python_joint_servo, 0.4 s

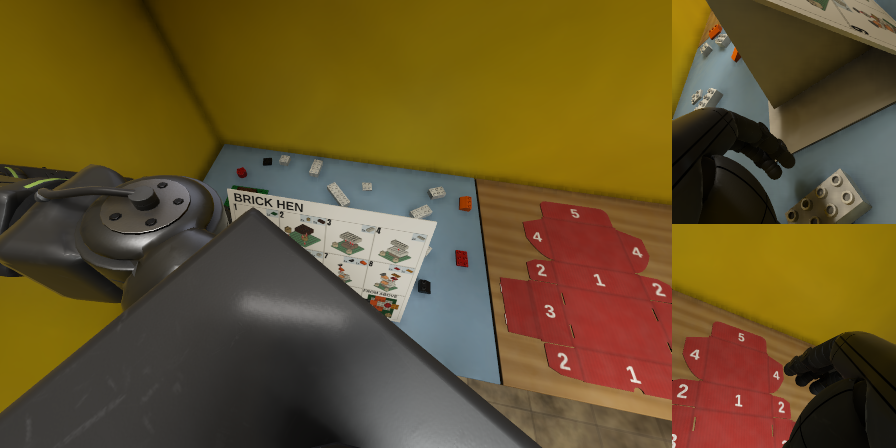R joints -3 115 17 119 -84 59 -140, 460 -332 1264, 0 0 -100, 100 0 0, 81, tips 13 -10 103, 18 89 104, 3 90 105, -11 90 102, -24 88 86. L joints 76 126 -133 111 144 -32 -114, 125 456 901, 0 0 -100, -73 68 0, 47, tips 13 -9 105, 20 -69 105, 5 -69 105, -9 -34 55, -19 -34 49. Torso joints 835. Base. Head 40 61. Camera 99 42 1487, 37 31 -88, 65 -76 0
right.servo_j([-0.058, 2.016, 0.301, 2.078, -1.468, 1.023, -2.443])
right.gripper.move(0.081)
right.move_thumb(0.013, -0.010, 0.103)
right.move_index(0.018, 0.089, 0.104)
right.move_middle(0.003, 0.090, 0.105)
right.move_ring(-0.011, 0.090, 0.102)
right.move_little(-0.024, 0.088, 0.086)
left.servo_j([1.323, 2.204, -2.323, 1.931, 2.518, -0.554, -1.991])
left.gripper.move(0.047)
left.move_thumb(0.013, -0.009, 0.105)
left.move_index(0.020, -0.069, 0.105)
left.move_middle(0.005, -0.069, 0.105)
left.move_ring(-0.009, -0.034, 0.055)
left.move_little(-0.019, -0.034, 0.049)
torso.move(0.835)
base.move(0.000, 0.000, 0.000)
head.move(0.705, 1.070)

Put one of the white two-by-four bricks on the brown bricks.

left.servo_j([1.363, 2.186, -2.370, 1.906, 2.521, -0.545, -2.003])
left.gripper.move(0.044)
left.move_thumb(0.013, -0.012, 0.105)
left.move_index(0.020, -0.066, 0.105)
left.move_middle(0.005, -0.066, 0.105)
left.move_little(-0.018, -0.033, 0.050)
head.move(0.704, 1.069)
